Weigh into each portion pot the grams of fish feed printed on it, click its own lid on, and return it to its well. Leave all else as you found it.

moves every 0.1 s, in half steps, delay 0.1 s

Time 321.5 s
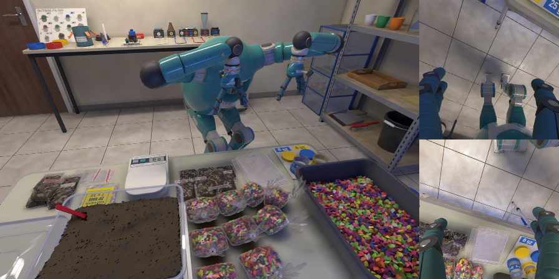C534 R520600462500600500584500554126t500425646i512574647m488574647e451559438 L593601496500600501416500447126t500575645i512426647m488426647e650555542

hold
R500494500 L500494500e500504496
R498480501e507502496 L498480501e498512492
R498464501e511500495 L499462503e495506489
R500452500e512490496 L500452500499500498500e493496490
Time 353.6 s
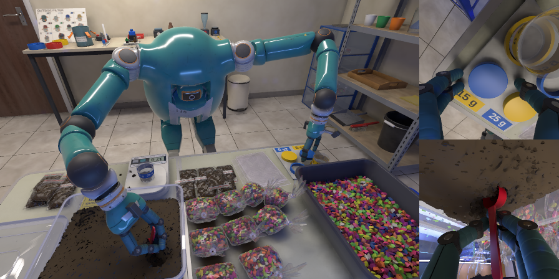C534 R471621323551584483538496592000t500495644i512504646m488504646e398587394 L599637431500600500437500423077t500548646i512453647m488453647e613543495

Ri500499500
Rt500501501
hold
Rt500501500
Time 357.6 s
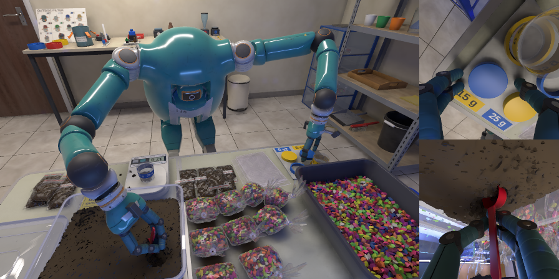C534 R471621323551584483538496592000t500496644i512504646m488504646e398587394 L599637431500600500437500423077t500548646i512453647m488453647e613543495

hold
hold
hold
hold
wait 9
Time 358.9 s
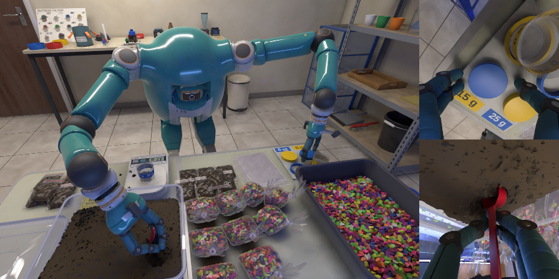C534 R471621323551584483538496592000t500496644i512504646m488504646e398587394 L599637431500600500437500423077t500548646i512453647m488453647e613543495

hold
hold
hold
hold
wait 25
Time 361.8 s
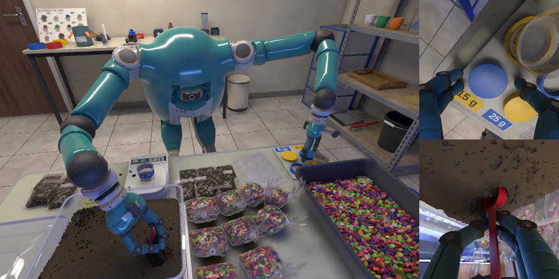C534 R471621323551584483538496592000t500496644i512504646m488504646e398587394 L599637431500600500437500423077t500548646i512453647m488453647e613543495

hold
hold
hold
hold
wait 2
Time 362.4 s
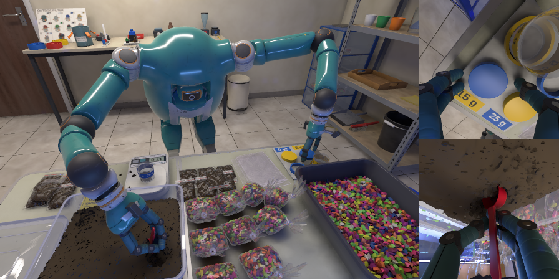C534 R471621323551584483538496592000t500496644i512504646m488504646e398587394 L599637431500600500437500423077t500548646i512453647m488453647e613543495

hold
hold
hold
hold
hold
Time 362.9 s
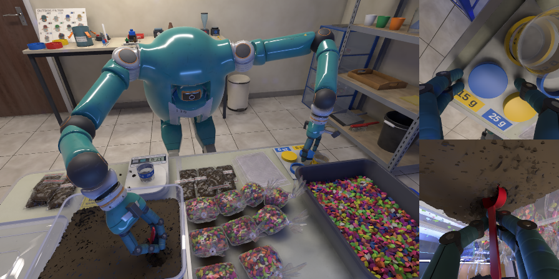C534 R471621323551584483538496592000t500496644i512504646m488504646e398587394 L599637431500600500437500423077t500548646i512453647m488453647e613543495

hold
hold
hold
hold
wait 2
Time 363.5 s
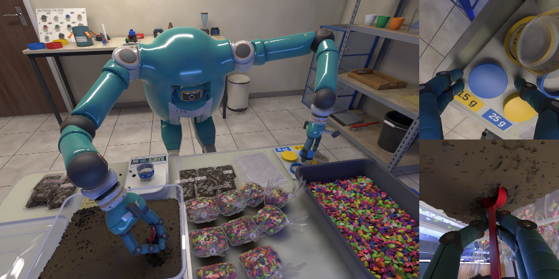C534 R471621323551584483538496592000t500496644i512504646m488504646e398587394 L599637431500600500437500423077t500548646i512453647m488453647e613543495

hold
hold
hold
hold
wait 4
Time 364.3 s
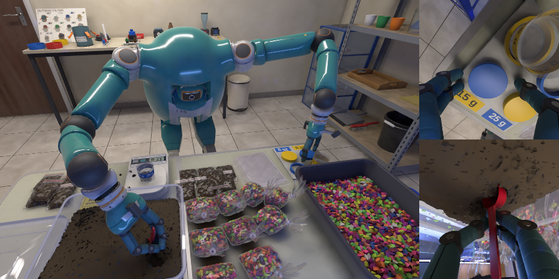C534 R471621323551584483538496592000t500496644i512504646m488504646e398587394 L599637431500600500437500423077t500548646i512453647m488453647e613543495

hold
hold
hold
hold
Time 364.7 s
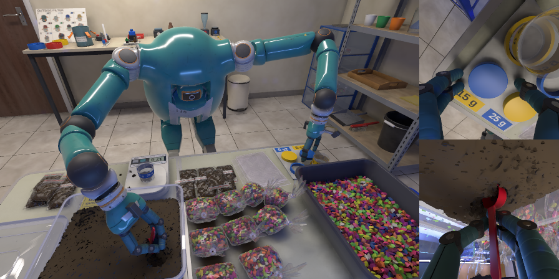C534 R471621323551584483538496592000t500496644i512504646m488504646e398587394 L599637431500600500437500423077t500548646i512453647m488453647e613543495

hold
hold
hold
hold
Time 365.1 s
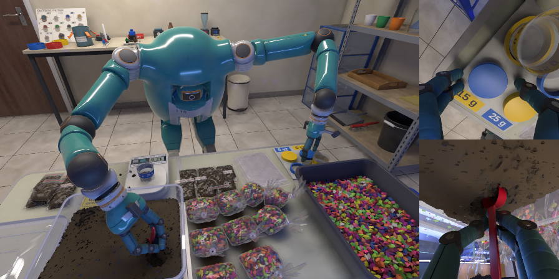C534 R471621323551584483538496592000t500496644i512504646m488504646e398587394 L599637431500600500437500423077t500548646i512453647m488453647e613543495

hold
hold
hold
hold
hold
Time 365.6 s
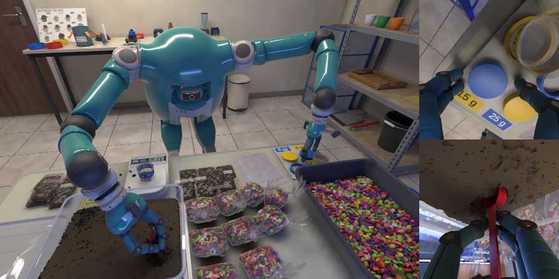C534 R471621323551584483538496592000t500496644i512504646m488504646e398587394 L599637431500600500437500423077t500548646i512453647m488453647e613543495

hold
hold
hold
hold
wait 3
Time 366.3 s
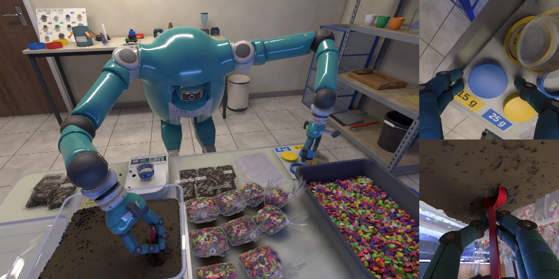C534 R471621323551584483538496592000t500496644i512504646m488504646e398587394 L599637431500600500437500423077t500548646i512453647m488453647e613543495

hold
hold
hold
hold
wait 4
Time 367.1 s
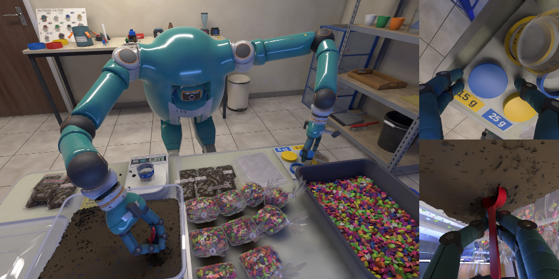C534 R471621323551584483538496592000t500496644i512504646m488504646e398587394 L599637431500600500437500423077t500548646i512453647m488453647e613543495

hold
hold
hold
hold
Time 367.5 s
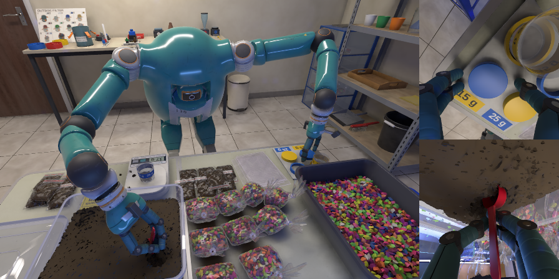C534 R471621323551584483538496592000t500496644i512504646m488504646e398587394 L599637431500600500437500423077t500548646i512453647m488453647e613543495

hold
hold
hold
hold
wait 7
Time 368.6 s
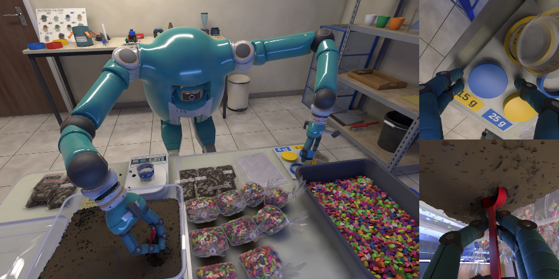C534 R471621323551584483538496592000t500496644i512504646m488504646e398587394 L599637431500600500437500423077t500548646i512453647m488453647e613543495

hold
hold
hold
hold
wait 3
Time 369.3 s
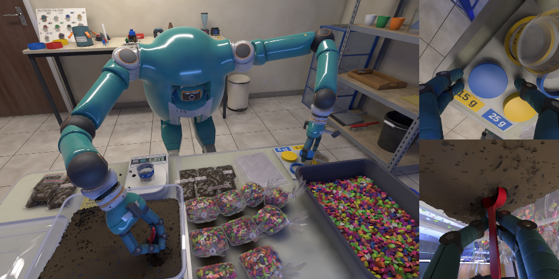C534 R471621323551584483538496592000t500496644i512504646m488504646e398587394 L599637431500600500437500423077t500548646i512453647m488453647e613543495

hold
hold
hold
hold
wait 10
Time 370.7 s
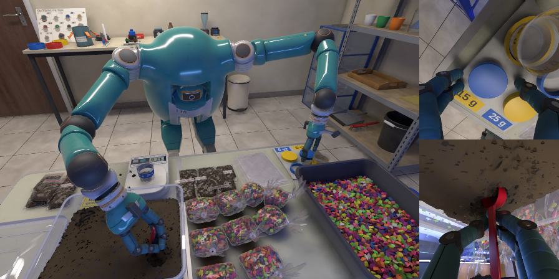C534 R471621323551584483538496592000t500496644i512504646m488504646e398587394 L599637431500600500437500423077t500548646i512453647m488453647e613543495

hold
hold
hold
hold
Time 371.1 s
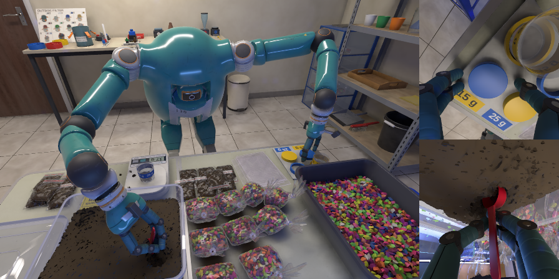C534 R471621323551584483538496592000t500496644i512504646m488504646e398587394 L599637431500600500437500423077t500548646i512453647m488453647e613543495

hold
hold
hold
hold
hold
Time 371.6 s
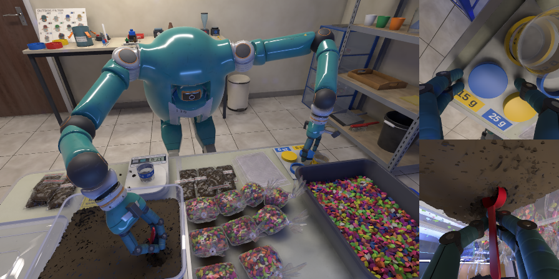C534 R471621323551584483538496592000t500496644i512504646m488504646e398587394 L599637431500600500437500423077t500548646i512453647m488453647e613543495

hold
hold
hold
hold
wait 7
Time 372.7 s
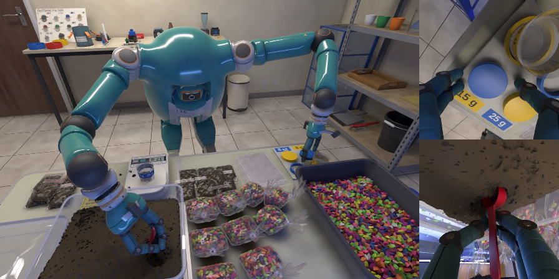C534 R471621323551584483538496592000t500496644i512504646m488504646e398587394 L599637431500600500437500423077t500548646i512453647m488453647e613543495

hold
hold
hold
hold
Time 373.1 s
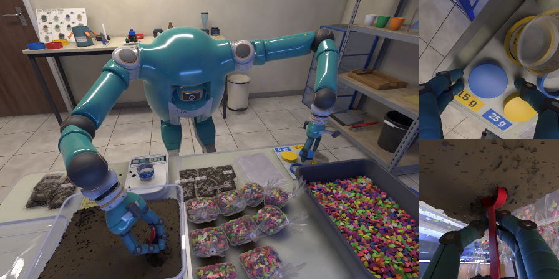C534 R471621323551584483538496592000t500496644i512504646m488504646e398587394 L599637431500600500437500423077t500548646i512453647m488453647e613543495

hold
hold
hold
hold
hold
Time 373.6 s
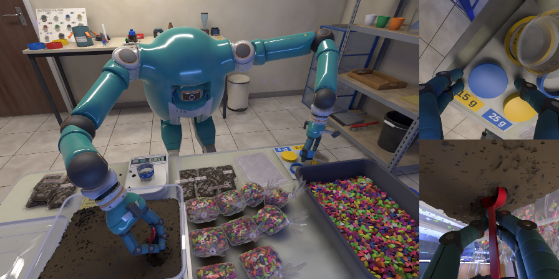C534 R471621323551584483538496592000t500496644i512504646m488504646e398587394 L599637431500600500437500423077t500548646i512453647m488453647e613543495

hold
hold
hold
hold
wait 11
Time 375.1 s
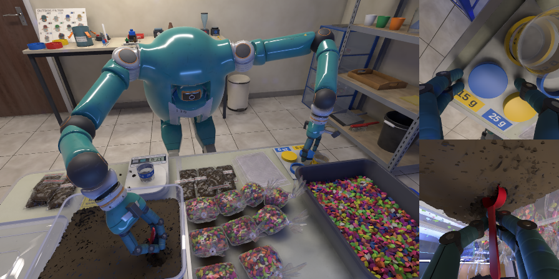C534 R471621323551584483538496592000t500496644i512504646m488504646e398587394 L599637431500600500437500423077t500548646i512453647m488453647e613543495

hold
hold
hold
hold
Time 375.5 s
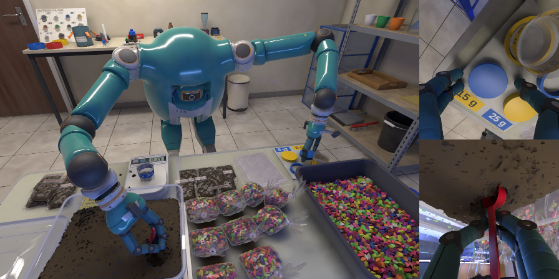C534 R471621323551584483538496592000t500496644i512504646m488504646e398587394 L599637431500600500437500423077t500548646i512453647m488453647e613543495

hold
hold
hold
hold
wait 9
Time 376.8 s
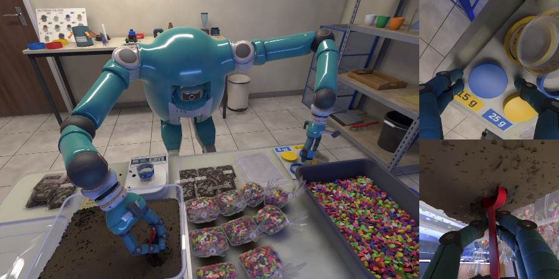C534 R471621323551584483538496592000t500496644i512504646m488504646e398587394 L599637431500600500437500423077t500548646i512453647m488453647e613543495

hold
hold
hold
hold
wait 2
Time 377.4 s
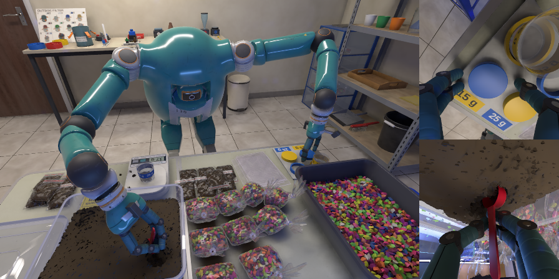C534 R471621323551584483538496592000t500496644i512504646m488504646e398587394 L599637431500600500437500423077t500548646i512453647m488453647e613543495

hold
hold
hold
hold
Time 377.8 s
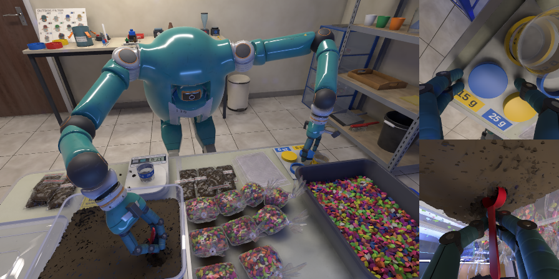C534 R471621323551584483538496592000t500496644i512504646m488504646e398587394 L599637431500600500437500423077t500548646i512453647m488453647e613543495

hold
hold
hold
hold
hold
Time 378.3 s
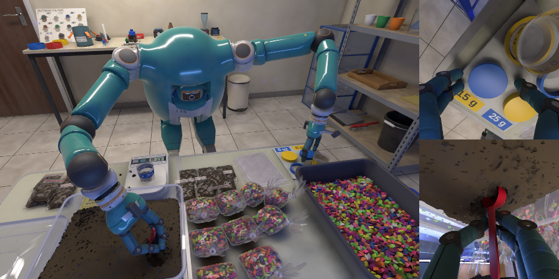C534 R471621323551584483538496592000t500496644i512504646m488504646e398587394 L599637431500600500437500423077t500548646i512453647m488453647e613543495

hold
hold
hold
hold
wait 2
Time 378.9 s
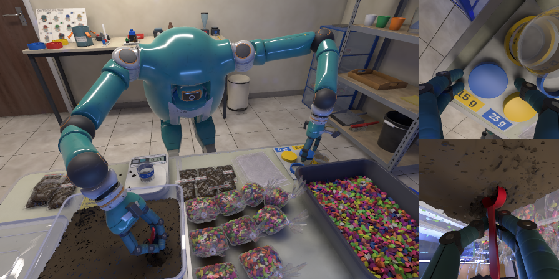C534 R471621323551584483538496592000t500496644i512504646m488504646e398587394 L599637431500600500437500423077t500548646i512453647m488453647e613543495

hold
hold
hold
hold
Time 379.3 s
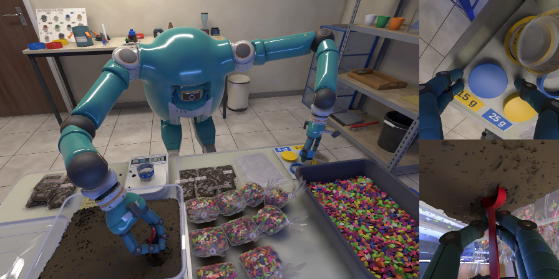C534 R471621323551584483538496592000t500496644i512504646m488504646e398587394 L599637431500600500437500423077t500548646i512453647m488453647e613543495

hold
hold
hold
hold
hold
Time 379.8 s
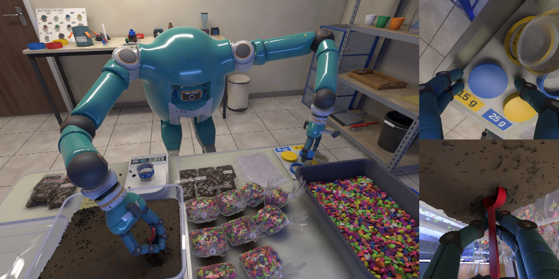C534 R471621323551584483538496592000t500496644i512504646m488504646e398587394 L599637431500600500437500423077t500548646i512453647m488453647e613543495

hold
hold
hold
hold
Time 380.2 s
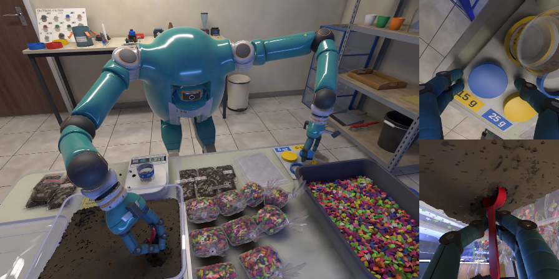C534 R471621323551584483538496592000t500496644i512504646m488504646e398587394 L599637431500600500437500423077t500548646i512453647m488453647e613543495

hold
hold
hold
hold
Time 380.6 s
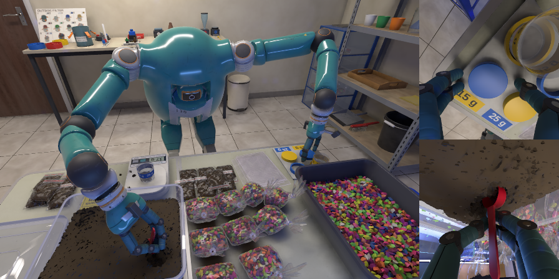C534 R471621323551584483538496592000t500496644i512504646m488504646e398587394 L599637431500600500437500423077t500548646i512453647m488453647e613543495

hold
hold
hold
hold
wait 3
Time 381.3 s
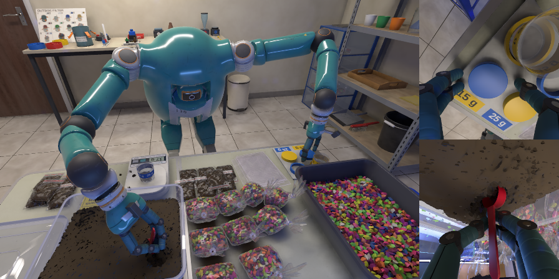C534 R471621323551584483538496592000t500496644i512504646m488504646e398587394 L599637431500600500437500423077t500548646i512453647m488453647e613543495

hold
hold
hold
hold
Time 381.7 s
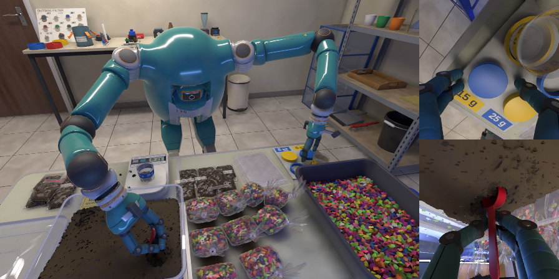C534 R471621323551584483538496592000t500496644i512504646m488504646e398587394 L599637431500600500437500423077t500548646i512453647m488453647e613543495

hold
hold
hold
hold
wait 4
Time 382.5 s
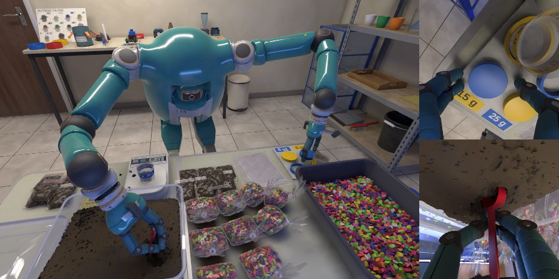C534 R471621323551584483538496592000t500496644i512504646m488504646e398587394 L599637431500600500437500423077t500548646i512453647m488453647e613543495

hold
hold
hold
hold
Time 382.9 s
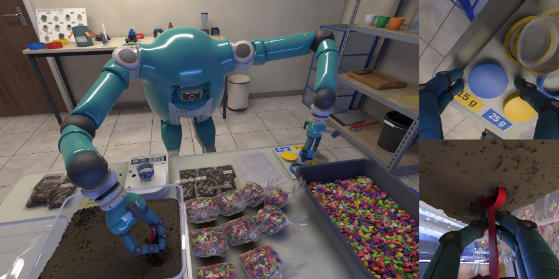C534 R471621323551584483538496592000t500496644i512504646m488504646e398587394 L599637431500600500437500423077t500548646i512453647m488453647e613543495

hold
hold
hold
hold
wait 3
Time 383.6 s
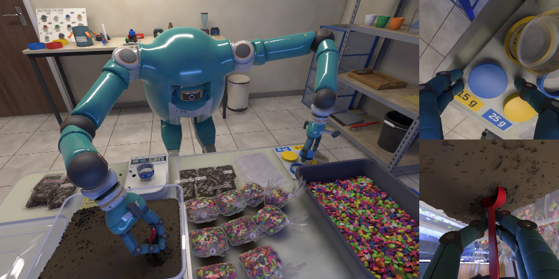C534 R471621323551584483538496592000t500496644i512504646m488504646e398587394 L599637431500600500437500423077t500548646i512453647m488453647e613543495

hold
hold
hold
hold
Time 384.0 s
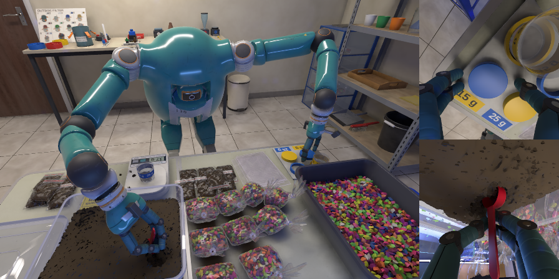C534 R471621323551584483538496592000t500496644i512504646m488504646e398587394 L599637431500600500437500423077t500548646i512453647m488453647e613543495

hold
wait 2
R502500504500498500500
R501500506499494498500
R502498513496488497500
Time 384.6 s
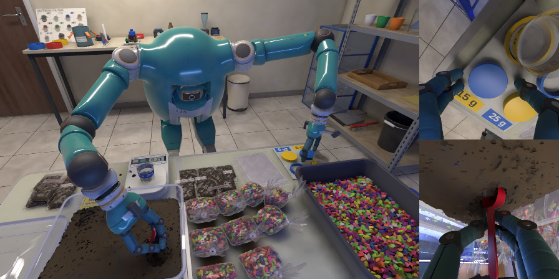C534 R472621324551584483537496593000t500496644i512504646m488504646e398587394 L599637431500600500437500423077t500548646i512453647m488453647e613543495

R502498517496482496500t500505498i500495498m500495498
R501498520496480496500t500514492i500488494m500488494
R502498521496478496500t500522486i500482490m500482490
R502500521496476496500
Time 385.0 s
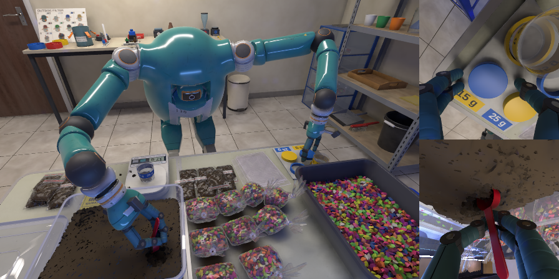C534 R472620327556582488525498597000t500498644i512503646m488502645e396588395 L599637431500600500437500423077t500548646i512453647m488453647e613543495

R499502521496474496500i500483491m500483491
R496504520497472495500
R496506518500470496500
R501510515501472497500t500514492i500488494m500488494
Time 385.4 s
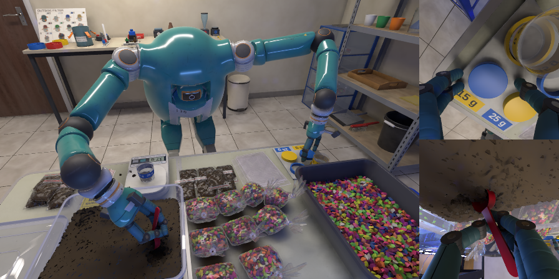C534 R472621332560580497505500600000t500500643i512501645m488501645e395589396 L599637431500600500437500423077t500548646i512453647m488453647e613543495

R504508512500476500500t500508496i500493497m500492497
R507508505500482500500t500506497i500494497m500494497
R513508498501488502500t500505498i500495498m500495498
R515508495500492504500t500505498i500495498m500495498
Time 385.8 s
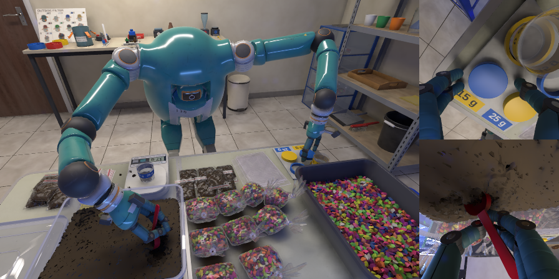C534 R473622334560579506489500599000t500498643i512502646m488502646e398589395 L599637431500600500437500423077t500548646i512453647m488453647e613543495

R513506491t500506497i500494497m500494497
R510504488500502504500t500507497
R508504485500506504500t500508496i500493497m500493497
R505502484499506503500t500510495i500491496m500491496
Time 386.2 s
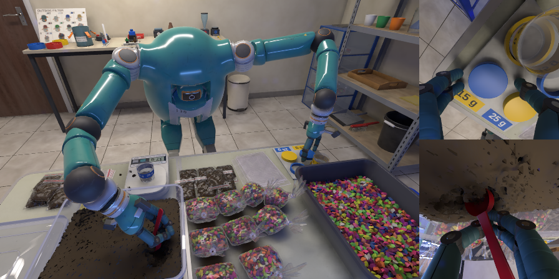C534 R475624332558581507488500599000t500498644i512502646m488502646e403587393 L599637431500600500437500423077t500548646i512453647m488453647e613543495

R505500484499508503500t500511494
R505500484499508503500t500510495
R505500484499508503500t500506497i500494497m500494497
R503502487t500503499i500497499m500497499
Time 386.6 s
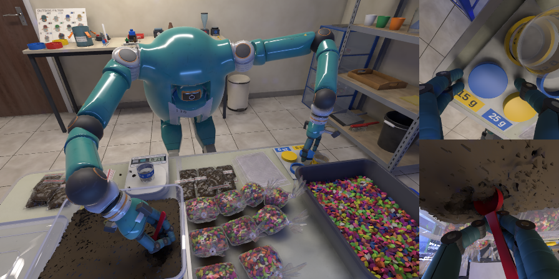C534 R476624328556582504493500600000t500498644i512502646m488502646e406586392 L599637431500600500437500423077t500548646i512453647m488453647e613543495

R501502493500504500500t500499500i500500499m500500499
R501500497500502500500t500497500i500502500m500502500
Rt500498500
Rt500500499i500499500m500499500
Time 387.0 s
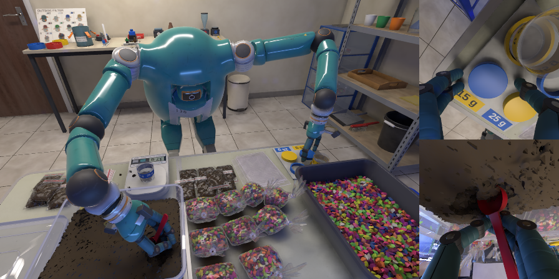C534 R477624327556583503495500600000t500496644i512504646m488504646e407585391 L599637431500600500437500423077t500548646i512453647m488453647e613543495

Ri500499500m500499500
hold
hold
hold
hold
